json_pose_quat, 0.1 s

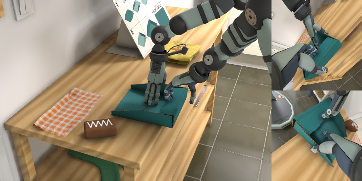R 549 -88 822, 2 -39 -92, -3 92 -39, 78, tips 19 38 105, 23 121 81, 3 135 77, -15 122 81. L 446 -3 857, 1 -1 -100, -100 4 -1, 58, tips 13 -4 104, 18 -75 105, 4 -75 106, -11 -75 102. Base. Camera 184 941 1502, 35 -77 -53, -91 -40 -2
{"right": {"position": [0.549, -0.088, 0.822], "rotation": [0.008, -0.017, 0.980, -0.199], "gripper": 0.078, "thumb": [0.019, 0.038, 0.105], "index": [0.023, 0.121, 0.081], "middle": [0.003, 0.135, 0.077], "ring": [-0.015, 0.122, 0.081]}, "left": {"position": [0.446, -0.003, 0.857], "rotation": [0.002, -0.694, 0.720, -0.007], "gripper": 0.058, "thumb": [0.013, -0.004, 0.104], "index": [0.018, -0.075, 0.105], "middle": [0.004, -0.075, 0.106], "ring": [-0.011, -0.075, 0.102]}, "base": [0.000, 0.000, 0.000]}

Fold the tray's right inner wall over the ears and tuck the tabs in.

{"right": {"position": [0.549, -0.091, 0.814], "rotation": [0.002, -0.014, 0.974, -0.226], "gripper": 0.063, "thumb": [0.019, 0.039, 0.105], "index": [0.023, 0.120, 0.083], "middle": [0.002, 0.126, 0.090]}, "left": {"position": [0.440, -0.003, 0.851], "rotation": [-0.004, -0.691, 0.723, -0.001], "gripper": 0.057, "index": [0.018, -0.074, 0.106], "middle": [0.004, -0.071, 0.106], "ring": [-0.011, -0.076, 0.102]}}
